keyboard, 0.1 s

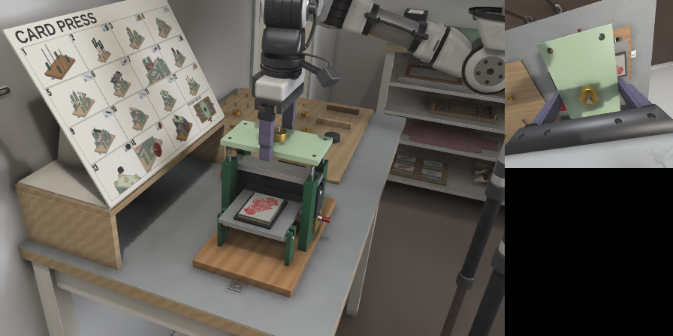R 55 351 737, 0 100 0, -39 0 -92, 96. Base. Camera 550, 2 48 88, 100 -4 0

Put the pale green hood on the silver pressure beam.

> f3 x14
